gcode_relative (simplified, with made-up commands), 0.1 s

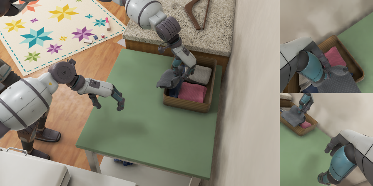R 707 -197 177, 17 3 -98, 98 13 17, 70, tips 21 13 153, 30 103 155, 5 103 155. L 974 84 135, -14 0 -99, -99 6 14, 4, tips 20 -42 154, 29 -66 154, 7 -66 154. Camera 1004 -855 1079, -16 63 -76, 97 23 -1

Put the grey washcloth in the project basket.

T1 G91 G1 X0.0 Y0.1 Z0.0 A0.0 B0.0 C0.0 S70.1
T2 G91 G1 X8.2 Y0.2 Z-3.1 A0.1 B-0.2 C0.0 S0.0
